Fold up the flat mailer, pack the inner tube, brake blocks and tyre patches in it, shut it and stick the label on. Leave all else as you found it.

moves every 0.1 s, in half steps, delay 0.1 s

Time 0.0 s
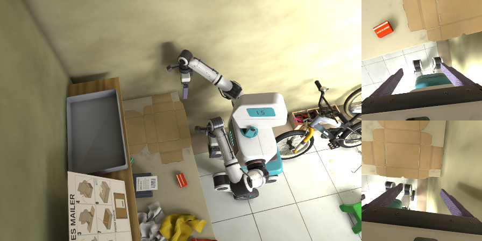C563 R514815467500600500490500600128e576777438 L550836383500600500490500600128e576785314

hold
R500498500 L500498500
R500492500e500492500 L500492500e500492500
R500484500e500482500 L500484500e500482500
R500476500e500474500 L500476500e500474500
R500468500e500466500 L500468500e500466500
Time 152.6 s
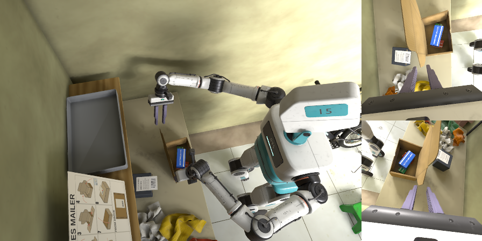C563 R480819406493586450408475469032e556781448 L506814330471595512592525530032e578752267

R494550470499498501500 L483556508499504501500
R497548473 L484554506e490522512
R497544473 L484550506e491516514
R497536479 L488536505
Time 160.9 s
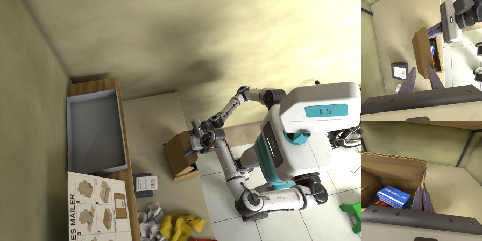C563 R502844393412539473472503596002e610828468 L520816363462592504590536524038e571752289

L482556492503500492500
L478544490503502489500
L476536489503502486500
L481526491502502487500
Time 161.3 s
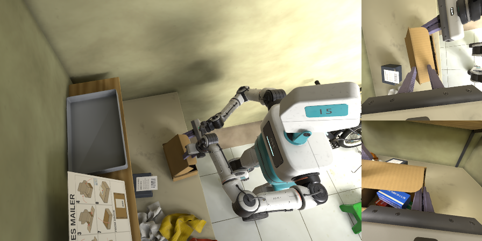C563 R502844393412540474472502596002e609829467 L518826362471595507593527524038e570757290

L488522492500500492500
L492516494
hold
L499510496500500500500
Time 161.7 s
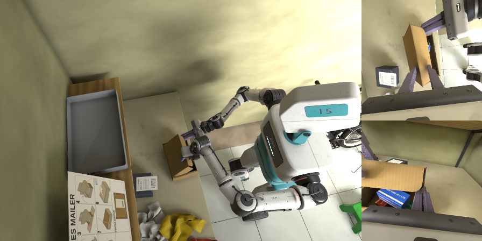C563 R502844393412540474472502596002e610829467 L516828361476597508595521524038e569759290

L499508496
hold
R500502500497498497520
hold
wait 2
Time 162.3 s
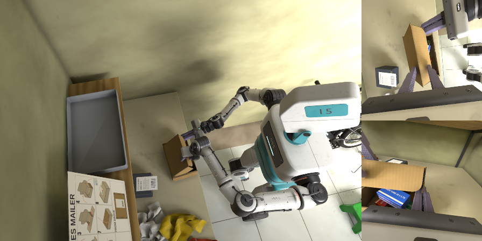C563 R502844393412540474472502596002e610829467 L516828361476597509595521524038e569759290

hold
hold
R501496499
R510492502
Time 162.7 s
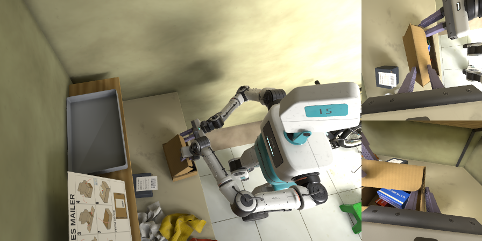C563 R502845393413540473472503596022e610828468 L516828361477597509595521524038e569759290

R525486507
R545476513
R556470520
R546476536e533458548
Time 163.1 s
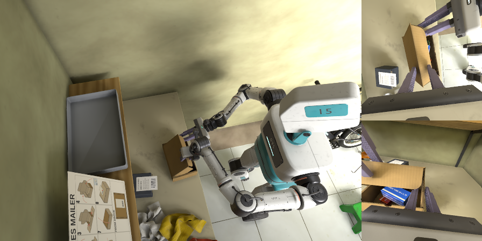C563 R509840396413540473472503596022e615825473 L516828361477597509595521524038e569759290

R529478555500502500500e530444557 L500508497499500501500
R501484572499506501500e526444552 L504512499497500508500
R478488580498510504500e522454536 L508520500492500518500
R474492570500514506500 L514530501489498529500
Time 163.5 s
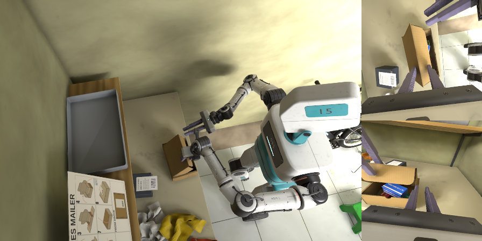C563 R513836408412539475474504597022e621813484 L517829361472596507594525523038e569759289

R481494550500516506500 L518540502485498538500
R490496525 L520542504484500542500
L517542504485500540500
R499502501500502500500 L514538503488500538500
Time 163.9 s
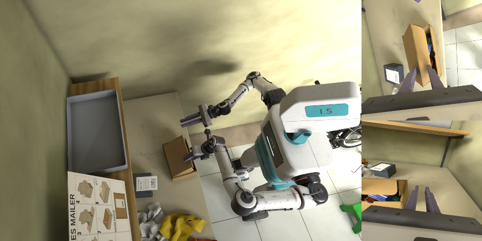C563 R510834417409536482482503598022e623813484 L521837362447585497583553520038e569759294

L510532502490500531500
L507524502492500521500e498508537
L504516502494500514500e499508525
Le499506511
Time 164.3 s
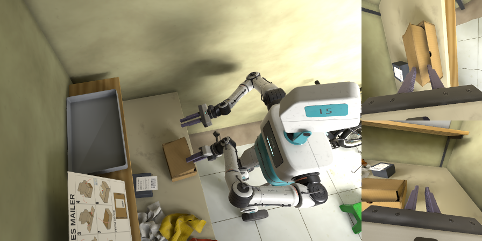C563 R510835417409536483483504598022e623814484 L523843363430571492569570516038e568762302

L500504500
L500502500500502500500
hold
hold
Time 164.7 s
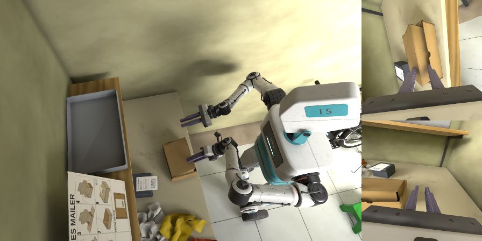C563 R510835417409536483483504598022e623814484 L523844363428569492568572515038e568762302

hold
hold
hold
R499502499
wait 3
R500500500 L499502499502502485508
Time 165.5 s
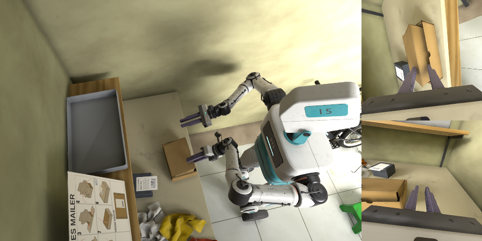C563 R510835417409536483483504598022e623815483 L523844363428569492568572515038e568762302

L499502496504504469500
L499502493505508458500
L500500494505510449500
L503500497507506445500
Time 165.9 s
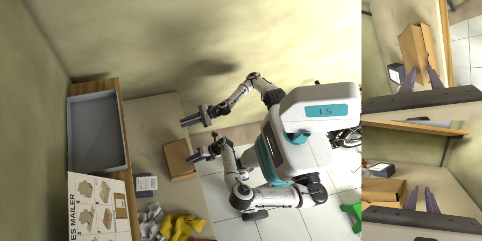C563 R510835417409536483483504598022e623814483 L523844362447585496584553513038e569760294

L506502500507504445500
L507508502504504445500
L508516503503504446500
L506524503500502462500
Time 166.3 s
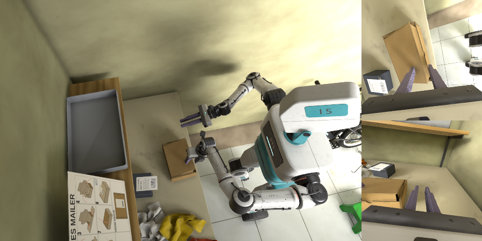C563 R510835417409536483483503598022e623814483 L524845362486599501598514512046e568766297

L503526503498500480500
L503522503498500489500
L501514501499500493500
L501498501
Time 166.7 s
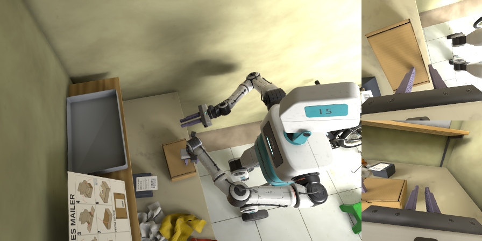C563 R510835417409536483483504598022e623814483 L525849362502600500599498512046e568771303

L501478501
L500460500e500472497
L499452499e500470497
L499458499e500474500
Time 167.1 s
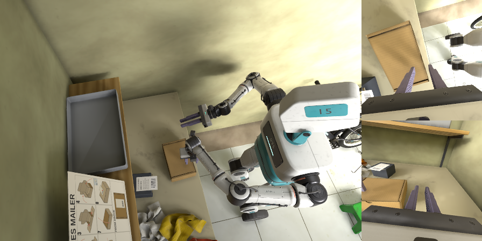C563 R510835417409536483483504598022e623814483 L525843362503600500599497512046e568766302

L500468500
L500482500
L500494500
hold
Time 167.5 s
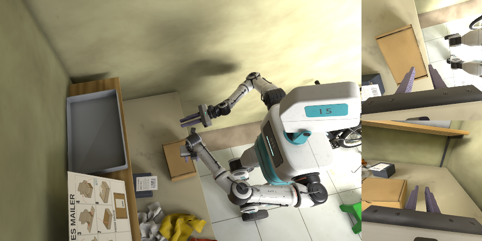C563 R510835417409536483483504598022e623814483 L525837362503600500599497512046e568763302

hold
R490498498500498500500 L491498487502502509513
R476494497503496500500 L477498469505506520500
R461490495504492499500 L460494444510508534500
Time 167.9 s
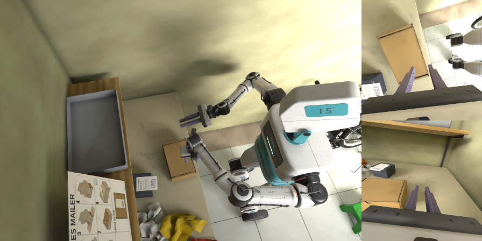C563 R507834417409537482481503598022e621814483 L523837359495600502599504509046e568762296

R449486492504490499500 L448492431513510545500
R442484490504490499500 L441492426516512547500
R441486492504490499500 L434492430516514550500
R441486492504490499500 L428496436516514550500e540514404
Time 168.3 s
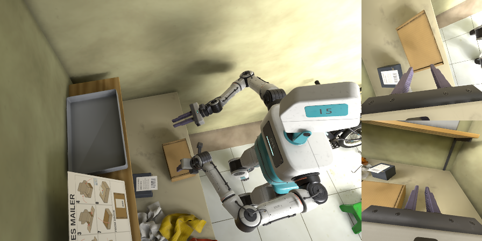C563 R495831415411538476474500597022e609811483 L510835344461591514592539503059e575762270

R444486492504490499500 L424498440515512549500
R444486492506490500500 L426502446516512550500
R442486493507490499500 L430504453515512552500
R442486490506490497500 L441510465515514552500
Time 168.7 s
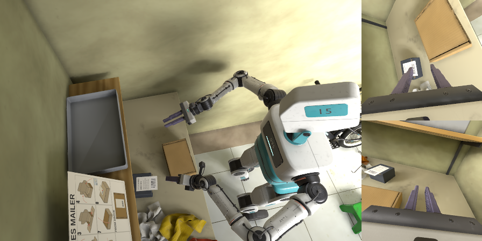C563 R482828413413540471467496594022e598808481 L494836332433568528572570502059e584771255

R445488493504490499500 L452514474515512549500
R458490495503492500500 L467514481511510539500
R473492497503494500500 L481510488509506527500
R487496498 L489504494505502514500
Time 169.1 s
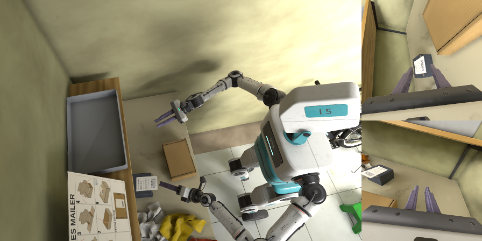C563 R473826412415541467462494592022e592806479 L487838328420546539551586503059e590785249

L496502498
hold
hold
R500500500 L488506505499500501500
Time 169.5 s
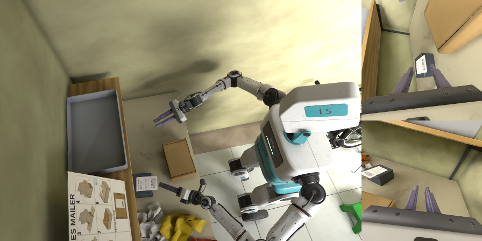C563 R472826412415541467461493592022e590805478 L486838327418542540547588504059e592790249

L477512510
L467516517
L461520519
L461522519499500501500
